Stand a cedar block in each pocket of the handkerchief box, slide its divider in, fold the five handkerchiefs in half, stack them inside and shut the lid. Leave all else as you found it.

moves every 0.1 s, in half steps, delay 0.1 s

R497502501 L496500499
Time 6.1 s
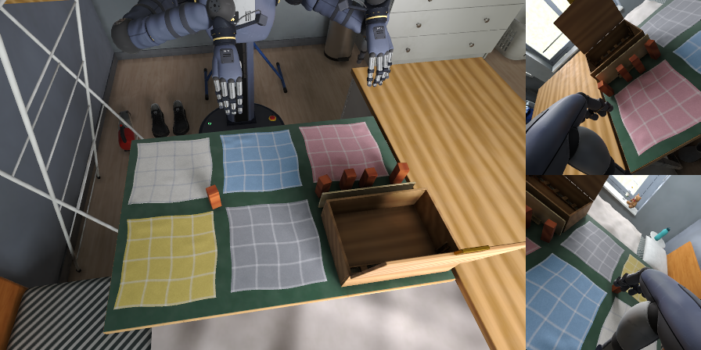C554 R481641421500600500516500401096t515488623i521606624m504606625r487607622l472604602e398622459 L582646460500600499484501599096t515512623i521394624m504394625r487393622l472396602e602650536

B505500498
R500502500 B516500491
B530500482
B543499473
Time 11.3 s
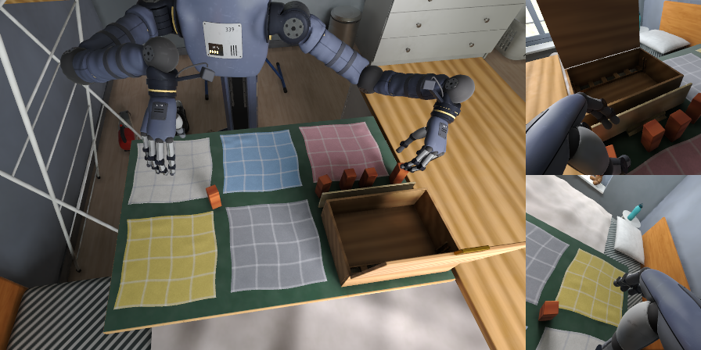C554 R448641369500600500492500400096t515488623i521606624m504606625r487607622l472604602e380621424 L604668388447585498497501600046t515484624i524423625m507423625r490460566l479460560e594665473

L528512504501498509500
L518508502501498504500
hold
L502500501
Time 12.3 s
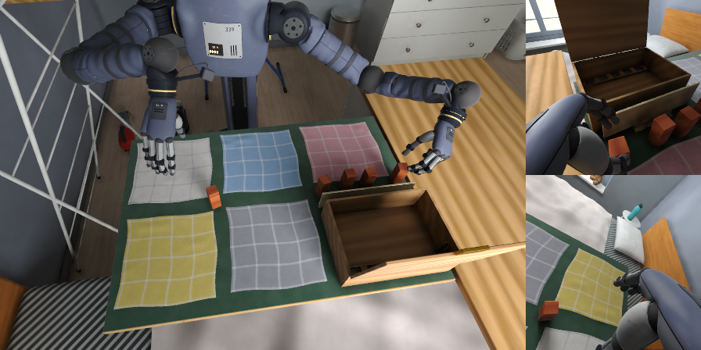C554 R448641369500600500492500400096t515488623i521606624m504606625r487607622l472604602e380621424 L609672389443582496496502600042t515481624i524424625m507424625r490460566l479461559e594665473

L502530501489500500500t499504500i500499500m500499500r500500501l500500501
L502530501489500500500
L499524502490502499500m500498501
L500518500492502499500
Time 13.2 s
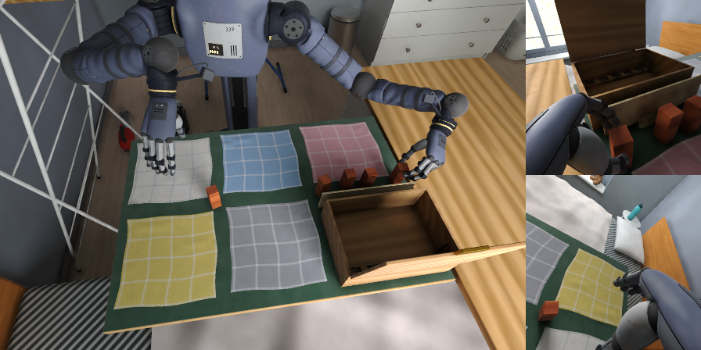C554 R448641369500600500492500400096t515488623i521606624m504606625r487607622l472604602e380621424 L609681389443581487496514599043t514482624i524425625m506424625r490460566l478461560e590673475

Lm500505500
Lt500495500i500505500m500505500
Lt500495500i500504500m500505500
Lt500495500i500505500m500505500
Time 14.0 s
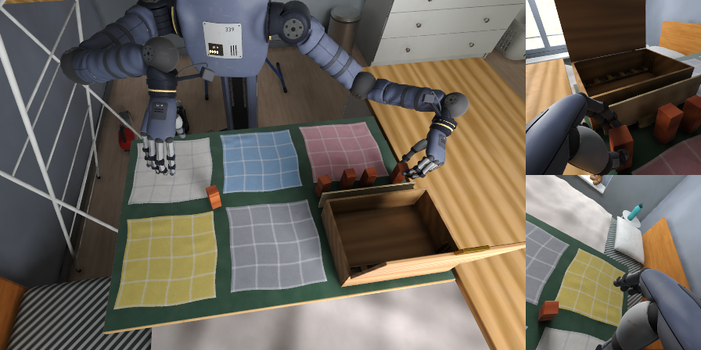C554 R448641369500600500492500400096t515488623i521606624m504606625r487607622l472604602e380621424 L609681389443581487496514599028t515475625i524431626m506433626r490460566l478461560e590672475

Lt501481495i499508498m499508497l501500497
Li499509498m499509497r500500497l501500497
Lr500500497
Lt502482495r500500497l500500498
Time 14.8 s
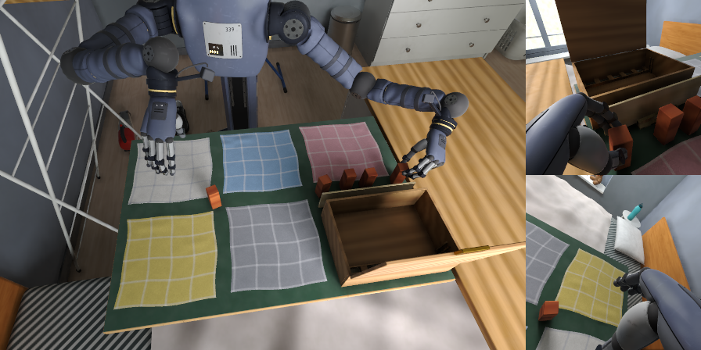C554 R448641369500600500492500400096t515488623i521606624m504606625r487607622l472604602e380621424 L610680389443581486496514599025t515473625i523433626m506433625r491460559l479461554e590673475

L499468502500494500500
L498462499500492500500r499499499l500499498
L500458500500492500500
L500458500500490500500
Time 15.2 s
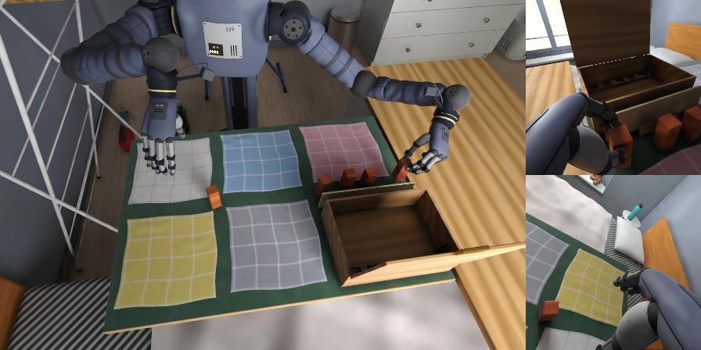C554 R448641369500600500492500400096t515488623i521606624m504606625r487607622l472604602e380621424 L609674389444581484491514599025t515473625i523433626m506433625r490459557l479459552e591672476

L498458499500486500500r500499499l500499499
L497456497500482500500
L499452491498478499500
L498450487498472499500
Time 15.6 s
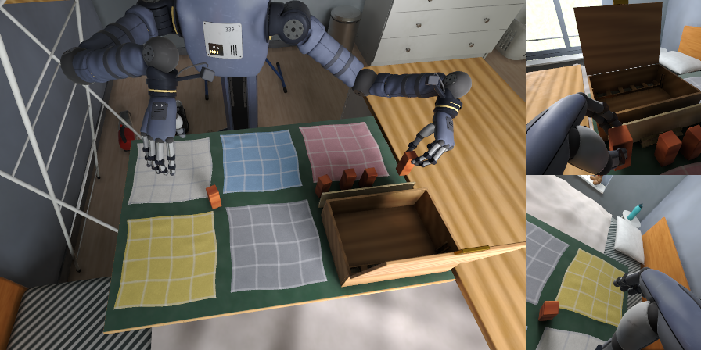C554 R448641369500600500492500400096t515488623i521606624m504606625r487607622l472604602e380621424 L609664388446581477480514597025t515473625i523433626m506433625r490458556l478458551e592671477

L496452482500470500500
L497458480500468500500
L497468478500466500500
L496478475499468502500
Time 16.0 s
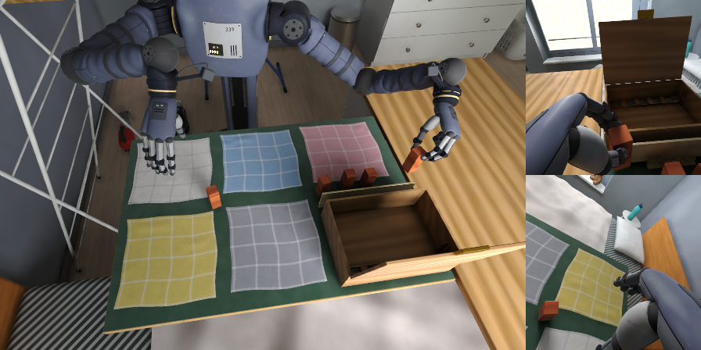C554 R448641369500600500492500400096t515488623i521606624m504606625r487607622l472604602e380621424 L609655384453581466459514590025t515473625i523433626m506433625r490458556l478458551e592670477

L497488473499468502500
L498498470500468500500
L500500464500468500500
L501500460500466500500
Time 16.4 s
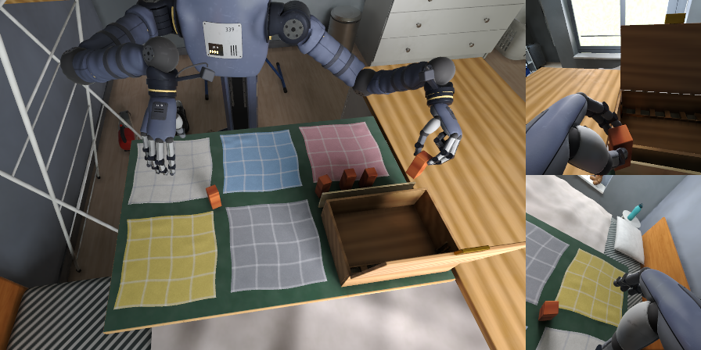C554 R448641369500600500492500400096t515488623i521606624m504606625r487607622l472604602e380621424 L609653377462581455439514578025t515473625i523433626m506433625r490458556l478458551e592670476

L501500454500464500500
L501500449500464500500
L502500448500466500500
L502498446498466499500
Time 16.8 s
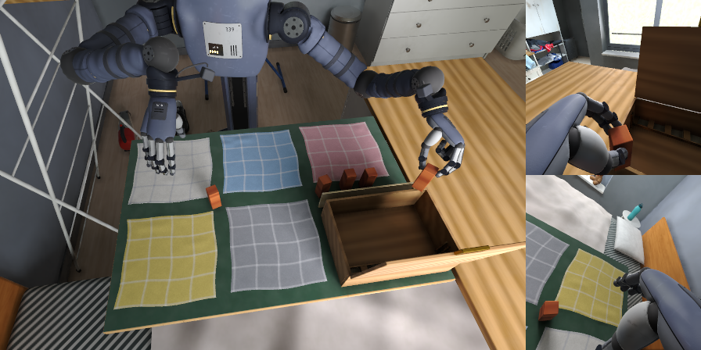C554 R448641369500600500492500400096t515488623i521606624m504606625r487607622l472604602e380621424 L610653367474581448421513560025t515473625i523433626m506433625r490458556l478458551e592668471

L503498444498464499500
L501500443500464500500
L501500443500466500500
L503500444500468500500
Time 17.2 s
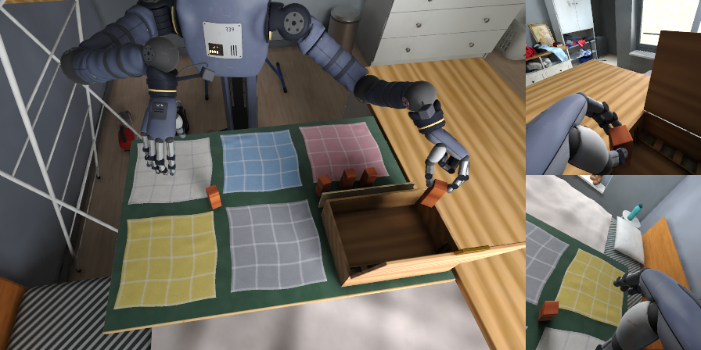C554 R448641369500600500492500400096t515488623i521606624m504606625r487607622l472604602e380620424 L612653354489581443408514537025t515473625i523433626m506433625r490458556l478458551e590665460

L502500448500470500500
L501498449500472500500
L501498454499476497500
L501500456499478497500
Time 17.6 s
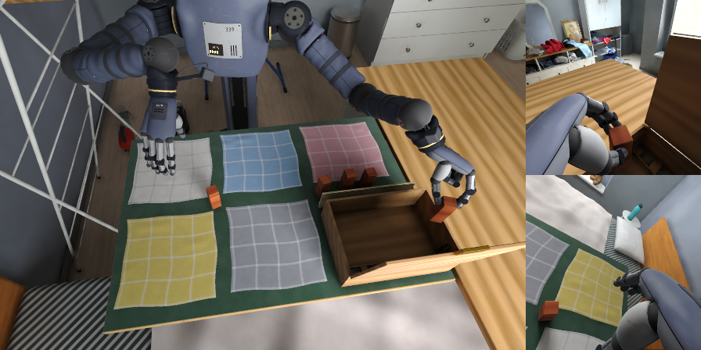C554 R448641369500600500492500400096t515488623i521606624m504606625r487607622l472604602e380620424 L613653343501581442402513517025t515473625i523433626m506433625r490458556l478458551e583662445

L501508460500480500500
L501514462500480500500
L502526465500482500500
L500536464498484499500
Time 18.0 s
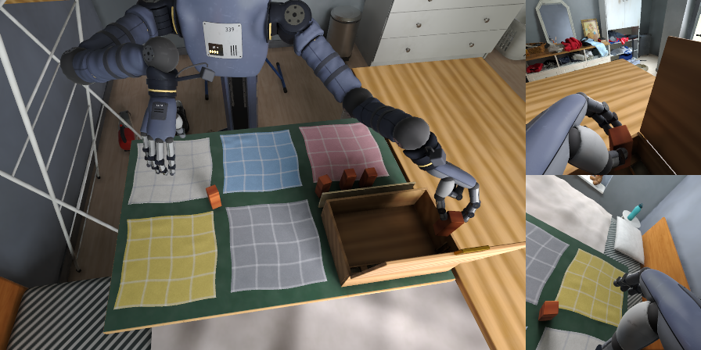C554 R448641369500600500492500400096t515488623i521606624m504606625r487607622l472604602e380620424 L613655334510581442401514502025t515473625i523433626m506433625r490458556l478458551e575658435

L502546465498484499500
L501550466500484500500
L502550471500486500500
L500546475500488500500
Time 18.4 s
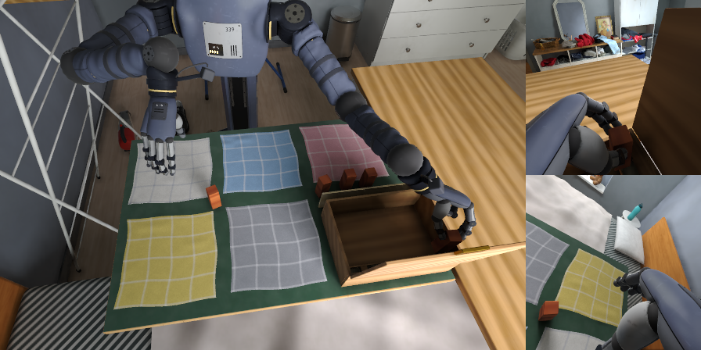C554 R448641369500600500492500400096t515488623i521606624m504606625r487607622l472604602e380621424 L614665327517581444401514491025t515473625i523433626m506434625r490458556l478458551e568656428

L501538479500490500500
L500528483500492500500
L499516491
L501504498
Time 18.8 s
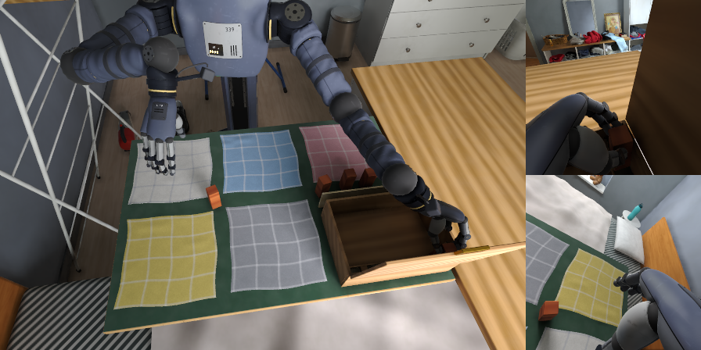C554 R448641369500600500492500400096t515488623i521606624m504606625r487607622l472604602e380621424 L615673323520581445402514484025t515473625i523433626m506434625r490458556l478458551e563653423

hold
hold
hold
hold
L498502499498500499500
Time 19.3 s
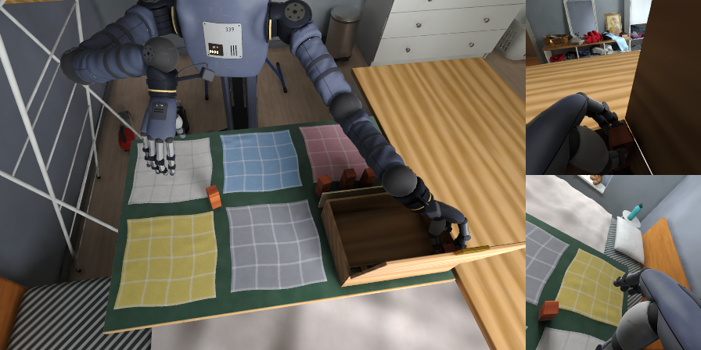C554 R448641369500600500492500400096t515488623i521606624m504606625r487607622l472604602e380621424 L615673323520581445402514484025t515473625i523433626m506434625r490458556l478458551e562653423

L497506501496498501500
L496510501
L496510501
L497510501
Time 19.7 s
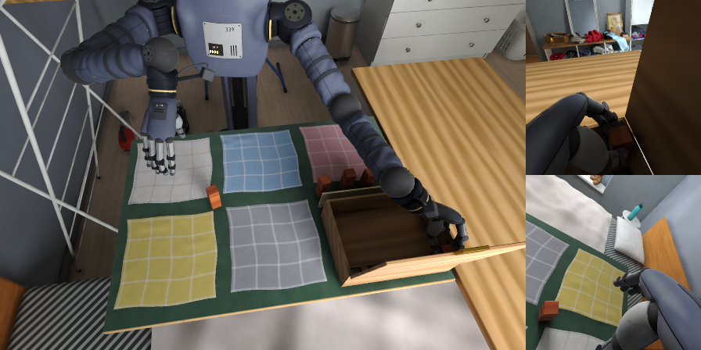C554 R448641369500600500492500400096t515488623i521606624m504606625r487607622l472604602e380621424 L614674323521580444402513483025t515473625i523433626m506434625r490458556l478458551e562654423

L499510502
L502512501
L502516501
L501502498500500500500
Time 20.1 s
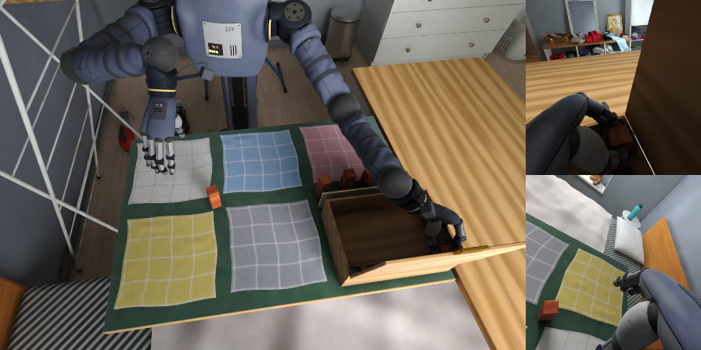C554 R448641369500600500492500400096t515488623i521606624m504606625r487607622l472604602e380620424 L614675323521580443402514483025t515473625i523433626m507434625r490458556l478458551e562655424

L503502499
hold
hold
hold
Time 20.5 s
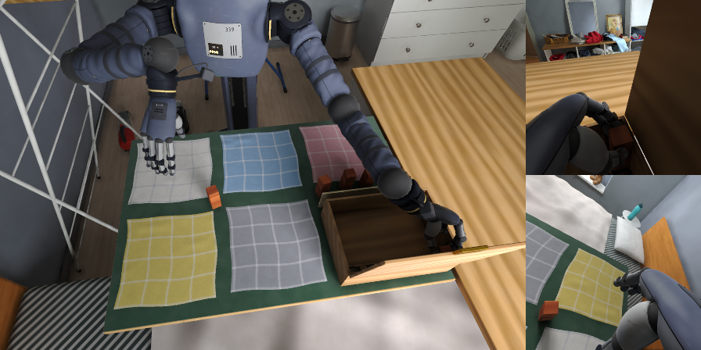C554 R448642369500600500492500400096t515488623i521606624m504606625r487607622l472604602e380621424 L614675323521580443402514483025t515473625i523433626m506434625r490458556l478458551e562655424

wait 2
L502504501499498502500
hold
L502506501
L504508501501500503500
L504510501
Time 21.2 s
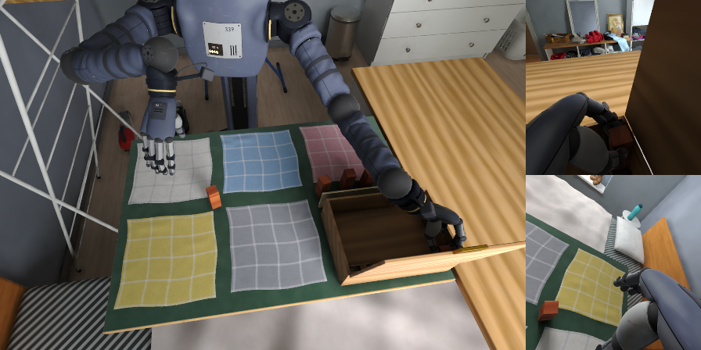C554 R448641369500600500492500400096t515488623i521606624m504606625r487607622l472604602e380621424 L614675323522579443403514482025t515473625i523433626m506434625r490458556l478458551e562655424

L504514501
L504516501
L504518499
L503502499
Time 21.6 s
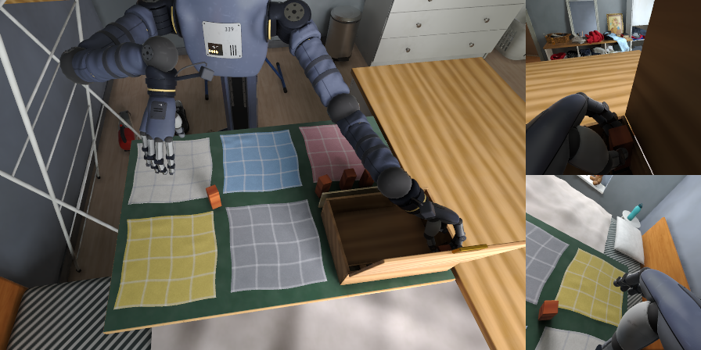C554 R448641369500600500492500400096t515488623i521606624m504606625r487607622l472604602e380620424 L614675323522580443403514483025t515473625i523433626m507434625r490458556l478458551e562655424

hold
L505504498499500502500
hold
hold
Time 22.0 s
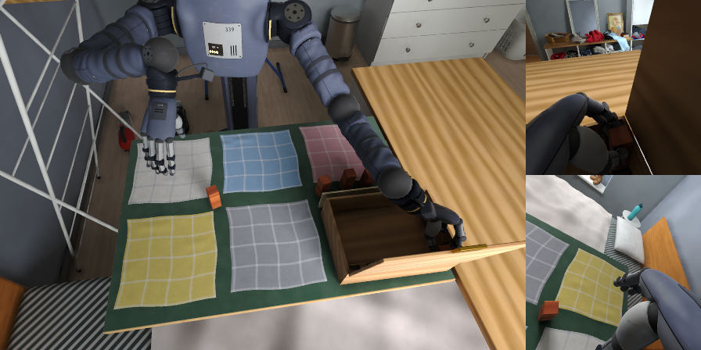C554 R448642369500600500492500400096t515488623i521606624m504606625r487607622l472604602e380621424 L614675323521580444402514483025t515474625i523433625m506434625r490458556l478458551e562655423

hold
L503504499499500502500
L502502501
L502502501499502502500
L502500501
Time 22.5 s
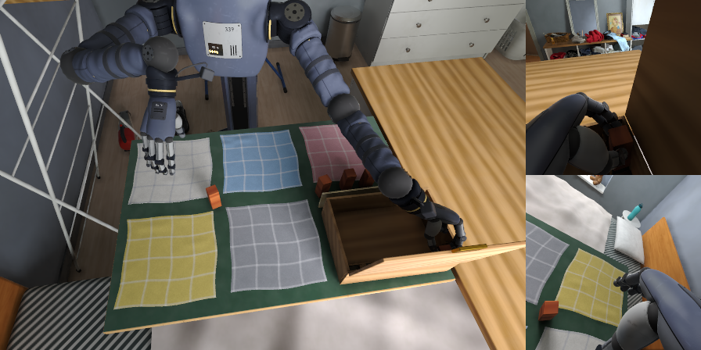C554 R448641369500600500492500400096t515488623i521606624m504606625r487607622l472604602e380621424 L614675323521580443402513483025t515473625i523433626m506434625r490458556l478458551e562655424

L499500502499502502500
L497502501
L497504501
L498506499
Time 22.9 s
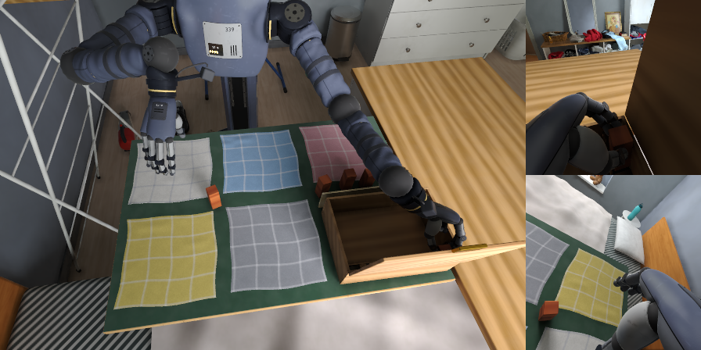C554 R448641369500600500492500400096t515488623i521606624m504606625r487607622l472604602e380621424 L614675323520580443402513484025t515473625i523433626m506434625r490458556l478458551e562656424

hold
L501508498
hold
L502508501
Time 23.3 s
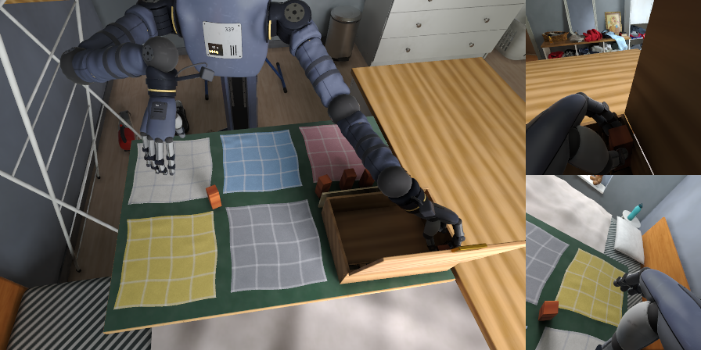C554 R448641369500600500492500400096t515488623i521606624m504606625r487607622l472604602e380621424 L613676323520580443402513484025t515474625i523433626m506434625r490458556l478458551e562656424

L502508501
L502508501
L502510501
L503512499
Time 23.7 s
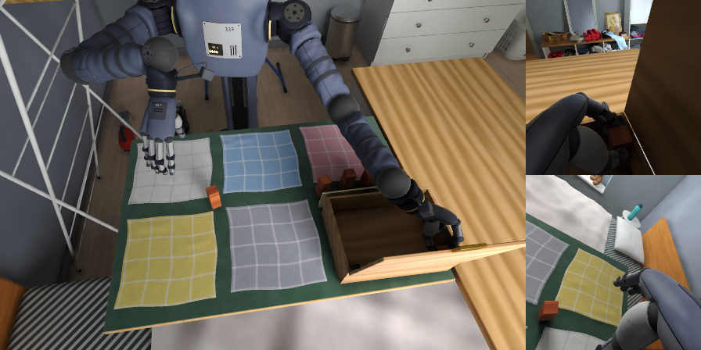C554 R448641369500600500492500400096t515488623i521606624m504606625r487607622l472604602e380621424 L613676323520580443402513484025t515473625i523433626m506434625r490458556l478458551e562657424

L503502499
Lt500482495m500507498r500499499
hold
hold
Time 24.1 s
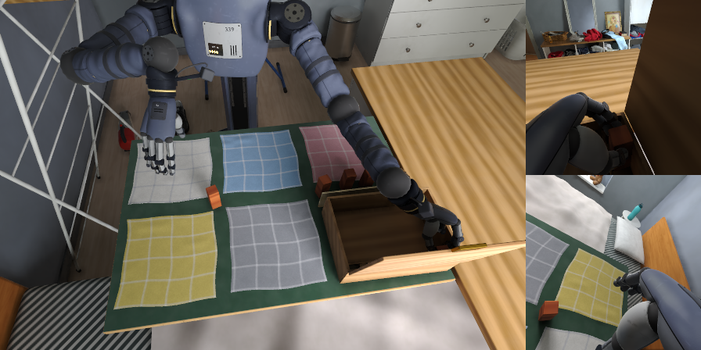C554 R448641369500600500492500400096t515488623i521606624m504606625r487607622l472604602e380621424 L613676323520580443402513484025t515474625i523433626m507434625r490457556l478458551e562657424

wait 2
L503502499
L504500499
L504498501500502500500
L504498501500504500500
L504496501
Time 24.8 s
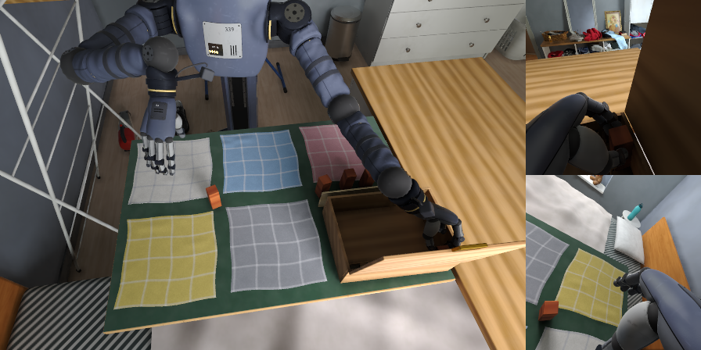C554 R448641369500600500492500400096t515488623i521606624m504606625r487607622l472604602e380621424 L613676323519580443402512484025t515474625i524433626m507434626r490457555l478458551e562657425

L504498501
L504498501
hold
L502500501
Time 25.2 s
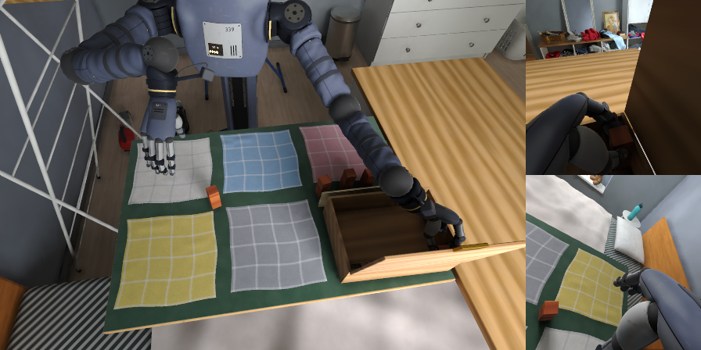C554 R448641369500600500492500400096t515488623i521606624m504606625r487607622l472604602e380621424 L614676323519580443402512485025t515473625i524433626m507434626r490457555l478458551e563657425

hold
L502502501
hold
L500504500
L500506500
L500506500
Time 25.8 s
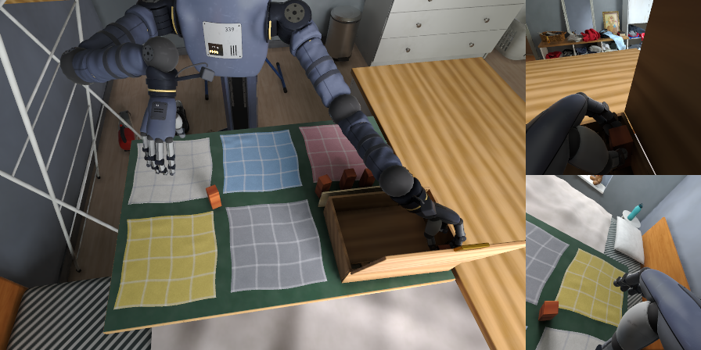C554 R448641369500600500492500400096t515488623i521606624m504606625r487607622l472604602e380620424 L614676323519580443402513485025t515473625i524433626m507434626r490457555l478458551e563657425

L500508500
hold
L502510501
L501502498
hold
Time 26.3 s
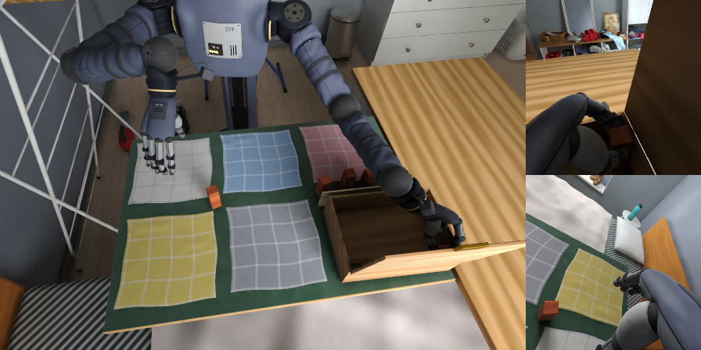C554 R448641369500600500492500400096t515488623i521606624m504606625r487607622l472604602e380621424 L614676323519579442402513485025t515473625i524433626m507434626r490457555l478458551e563657425

hold
L500502500
hold
Lt502482495i499509497m499508497
L502500501
L502496501
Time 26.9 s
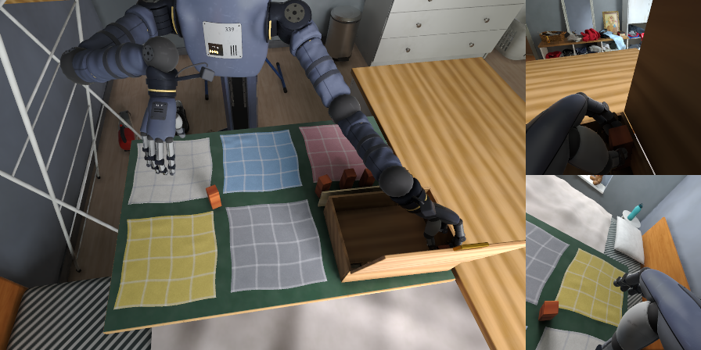C554 R448641369500600500492500400096t515488623i521606624m504606625r487607622l472604602e380621424 L614676323519580443402512485025t515473625i524433626m507434626r490457555l478458551e563657425

L502492501
L500488500
L500486500
L498488499
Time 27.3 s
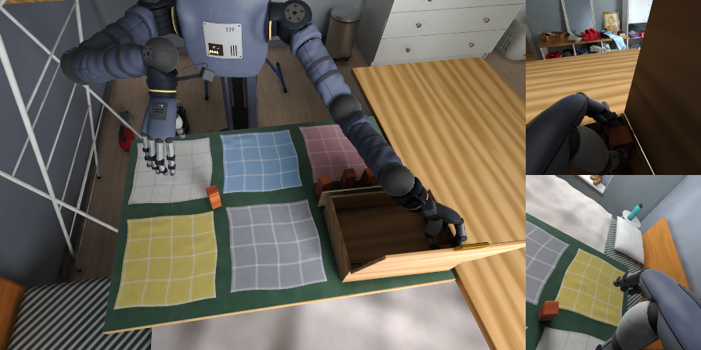C554 R448641369500600500492500400096t515488623i521606624m504606625r487607622l472604602e380621424 L614675323519580443402512485025t515474625i524433625m506434625r490457555l478458551e563657425

L500490500
hold
L500498500
hold
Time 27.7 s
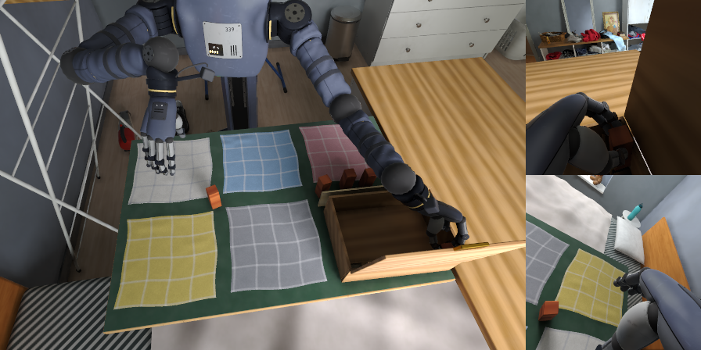C554 R448641369500600500492500400096t515488623i521606624m504606625r487607622l472604602e380620424 L614673323519580443402512486025t515474625i524433625m506434625r490457555l478458551e563656425

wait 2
L499502502
L501504503500502500500
L501504503
L501504503
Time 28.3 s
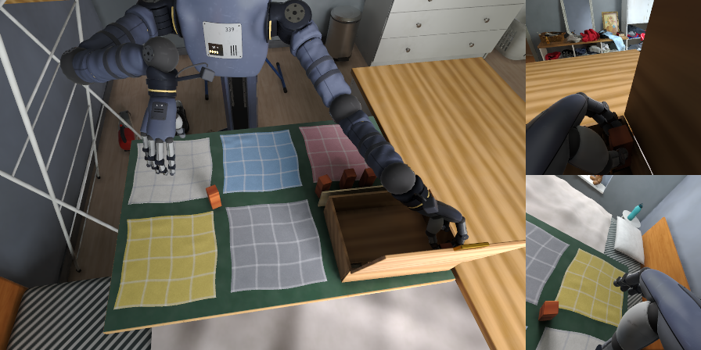C554 R448641369500600500492500400096t515488623i521606624m504606625r487607622l472604602e380621424 L614674324518580443402512486025t515474625i524433625m506434625r490457555l478458551e563656425

L499506502
hold
L500504500
L500504500
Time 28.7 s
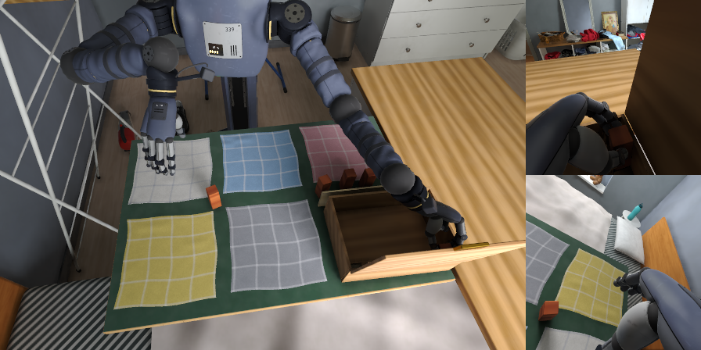C554 R448641369500600500492500400096t515488623i521606624m504606625r487607622l472604602e380621424 L614675324518580443402512486025t515474625i524433625m506434625r490457555l478458551e564657426

L500504500
hold
hold
L501500503
hold
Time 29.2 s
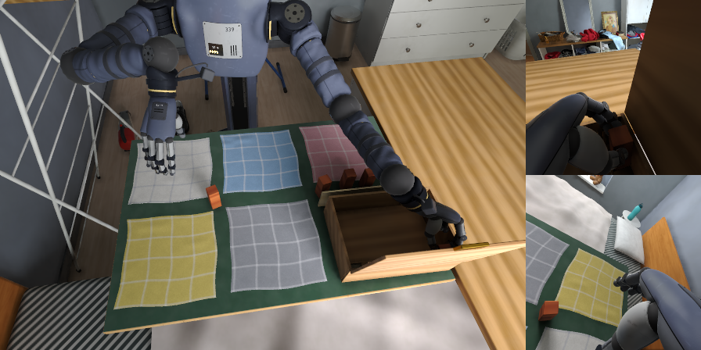C554 R448641369500600500492500400096t515488623i521606624m504606625r487607622l472604602e380621424 L614676324518580443402512486025t515474625i524433625m506434625r490457555l478458551e563657426

L504500501
hold
L502502501
hold
L502506501
L502508501
L502508501
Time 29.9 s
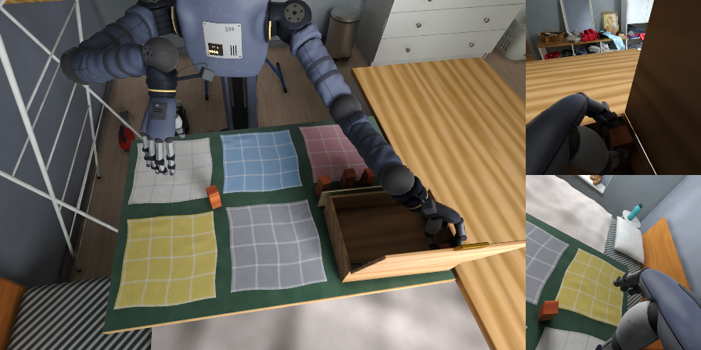C554 R448641369500600500492500400096t515488623i521606624m504606625r487607622l472604602e380621424 L614676324518580442402513486025t515474625i524433625m506434625r490457555l478458551e564657426

L504508501
hold
hold
L500506500501500498500
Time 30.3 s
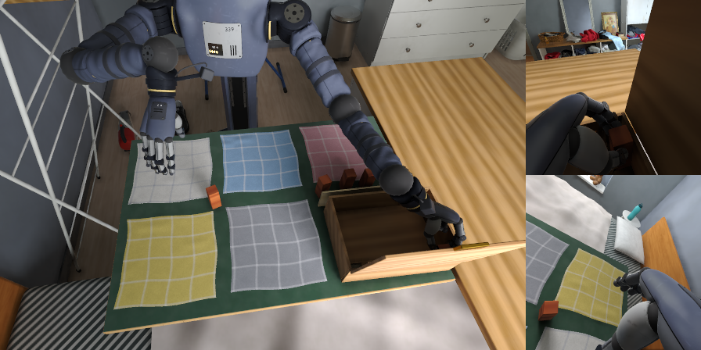C554 R448641369500600500492500400096t515488623i521606624m504606625r487607622l472604602e380621424 L614676324518580442402513486025t516474625i524433625m507434625r490457555l478458551e564658426

L498504499502500494500
L494502500503500491500
L490498499502500488500
L490498499501500490500
